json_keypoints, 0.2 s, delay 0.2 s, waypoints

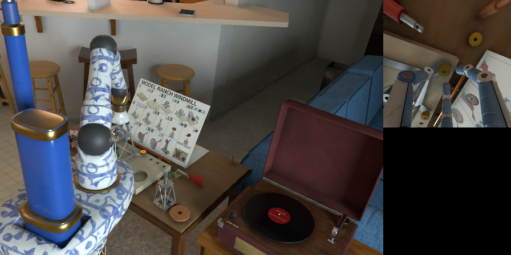R 481 176 57, 0 0 -100, 92 -39 0, 39, tips 0 -28 147, 24 14 147, -24 12 146. Base. Camera -779 -643 1009, 81 30 -51, 39 -92 8
{"arm": {"points": [481.4, 175.8, 177.0, 453.9, 187.9, 57.1, 508.4, 164.5, 56.9], "thumb": [0.0, -28.4, 146.8], "index": [24.0, 14.3, 147.0], "middle": [-23.6, 12.2, 146.4]}, "base": [0.0, 0.0, 0.000]}

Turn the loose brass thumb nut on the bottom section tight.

{"arm": {"points": [502.3, 190.5, 177.0, 475.1, 202.5, 57.0, 529.3, 178.5, 56.9], "thumb": [0.0, -27.5, 147.0], "index": [24.9, 13.7, 147.0], "middle": [-24.1, 13.5, 146.5]}, "base": [0.4, 0.0, 0.000]}
